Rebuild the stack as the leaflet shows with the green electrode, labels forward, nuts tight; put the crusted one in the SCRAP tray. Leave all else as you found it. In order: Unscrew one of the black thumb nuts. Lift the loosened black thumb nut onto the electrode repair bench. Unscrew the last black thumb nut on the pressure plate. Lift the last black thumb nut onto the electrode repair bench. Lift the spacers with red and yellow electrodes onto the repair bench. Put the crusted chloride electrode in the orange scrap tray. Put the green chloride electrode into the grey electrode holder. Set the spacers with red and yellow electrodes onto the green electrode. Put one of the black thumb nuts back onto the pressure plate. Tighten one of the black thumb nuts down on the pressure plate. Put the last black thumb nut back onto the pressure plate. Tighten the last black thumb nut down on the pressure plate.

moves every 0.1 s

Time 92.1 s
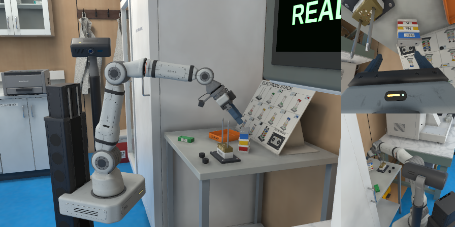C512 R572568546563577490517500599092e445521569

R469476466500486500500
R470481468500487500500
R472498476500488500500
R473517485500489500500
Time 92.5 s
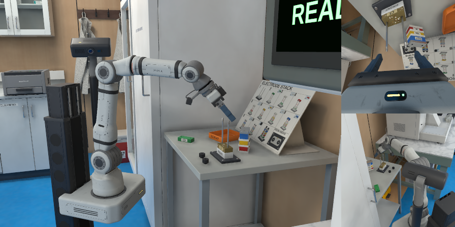C512 R559564534565576502498499600092e437520568

R473533491499488500500
R473542494499487500500
R477543496500488501500
R484539498500489501500
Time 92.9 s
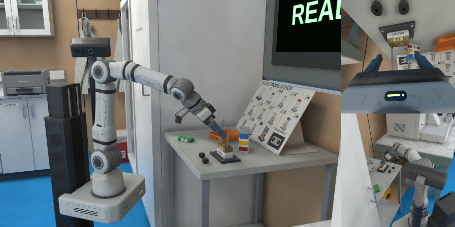C512 R549580532563576513480500598092e432520569

R500533502500492501500
R515527505500495500500
R522521507500497500500
R519516506
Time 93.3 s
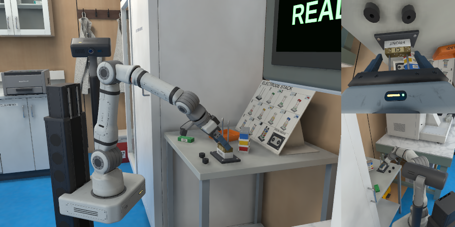C512 R555591534562576517473500596092e439520565

R511508503
R503502501
hold
R500500500500500500470
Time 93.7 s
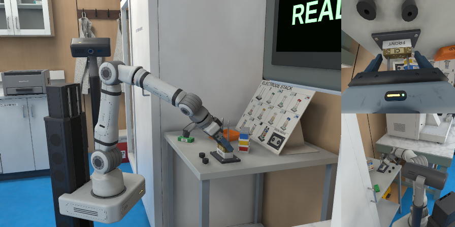C512 R557593534562576517473500596092e441521564

hold
hold
hold
hold
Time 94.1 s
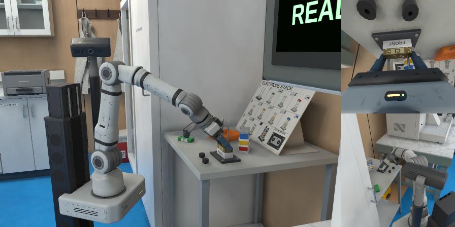C512 R557593534562576517473500596071e441521564

hold
hold
hold
R500489500
R500477500
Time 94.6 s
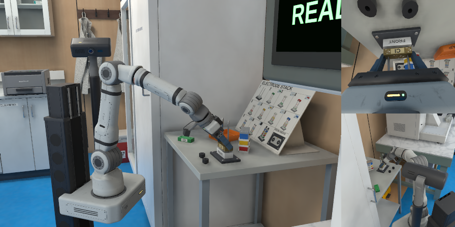C512 R557590534562576517473500596071e441521564

R500466500
R500460500
R500456500
R500455500
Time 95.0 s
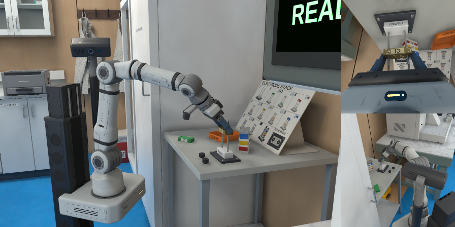C512 R557573534562576517473500596071e438520566

R501456499
R501458501
R502468507500499500500
R504480517500498500500
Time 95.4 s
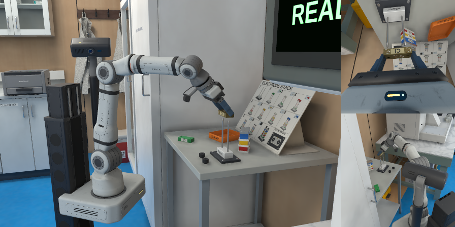C512 R557557536562577518473500596071e438520566

R506494531500497500500
R508504543500496500500
R509512550500496499500
R509517551500496499500
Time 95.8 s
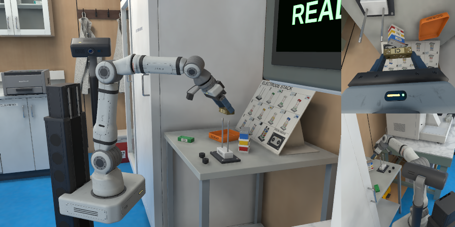C512 R560560555561576521468500595071e436520569

R509520550500495500500
R509523548500495500500
R509525547501495500500
R508526547501495500500
